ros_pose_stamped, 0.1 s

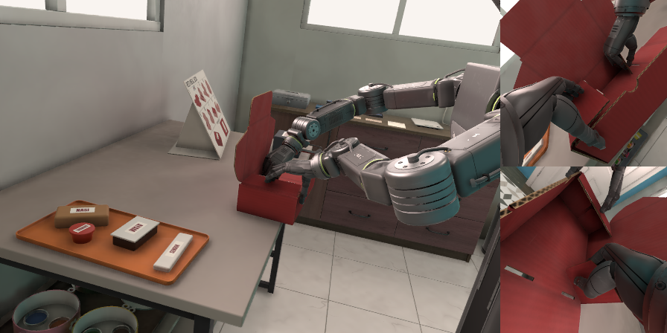R 579 -67 827, 29 2 -96, 29 95 11, 0, tips 16 31 101, 18 40 105, 3 36 104, -9 33 100, -21 39 92. L 511 90 878, 30 -10 -95, -90 29 -32, 81, tips 13 11 103, 19 -87 104, 3 -91 105, -11 -90 102, -24 -88 86. Base. Camera 407 1018 1261, 21 -92 -34, -96 -26 12
right_pose: {position: {x: 0.5791, y: -0.0667, z: 0.8265}, orientation: {x: 0.152, y: 0.977, z: 0.033, w: 0.144}}
right_gripper: {position: 0.0000}
right_thumb: {thumb_x: 0.0157, thumb_y: 0.0306, thumb_z: 0.1011}
right_index: {index_x: 0.0176, index_y: 0.0400, index_z: 0.1047}
right_middle: {middle_x: 0.0033, middle_y: 0.0357, middle_z: 0.1043}
right_ring: {ring_x: -0.0094, ring_y: 0.0334, ring_z: 0.1002}
right_little: {little_x: -0.0207, little_y: 0.0387, little_z: 0.0916}
left_pose: {position: {x: 0.5112, y: 0.0901, z: 0.8778}, orientation: {x: -0.583, y: 0.796, z: -0.132, w: 0.094}}
left_gripper: {position: 0.0806}
left_thumb: {thumb_x: 0.0128, thumb_y: 0.0107, thumb_z: 0.1030}
left_index: {index_x: 0.0190, index_y: -0.0875, index_z: 0.1043}
left_middle: {middle_x: 0.0028, middle_y: -0.0909, middle_z: 0.1053}
left_ring: {ring_x: -0.0106, ring_y: -0.0899, ring_z: 0.1017}
left_little: {little_x: -0.0241, little_y: -0.0882, little_z: 0.0856}
base: {forward: 0.0000, left: 0.0000, turn_left: 0.000}

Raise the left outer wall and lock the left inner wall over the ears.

right_pose: {position: {x: 0.5795, y: -0.0681, z: 0.8133}, orientation: {x: 0.152, y: 0.978, z: 0.031, w: 0.137}}
right_thumb: {thumb_x: 0.0185, thumb_y: 0.0637, thumb_z: 0.0804}
right_index: {index_x: 0.0143, index_y: 0.0163, index_z: 0.0907}
right_middle: {middle_x: 0.0056, middle_y: 0.0255, middle_z: 0.0976}
right_ring: {ring_x: -0.0090, ring_y: 0.0321, ring_z: 0.0995}
right_little: {little_x: -0.0227, little_y: 0.0393, little_z: 0.0919}
left_pose: {position: {x: 0.5133, y: 0.0926, z: 0.8650}, orientation: {x: -0.571, y: 0.817, z: -0.064, w: 0.045}}
left_thumb: {thumb_x: 0.0133, thumb_y: 0.0084, thumb_z: 0.1040}
left_index: {index_x: 0.0189, index_y: -0.0862, index_z: 0.1043}
left_middle: {middle_x: 0.0038, middle_y: -0.0895, middle_z: 0.1055}
left_little: {little_x: -0.0241, little_y: -0.0883, little_z: 0.0856}
base: {forward: 0.0000, left: 0.0001, turn_left: 0.000}
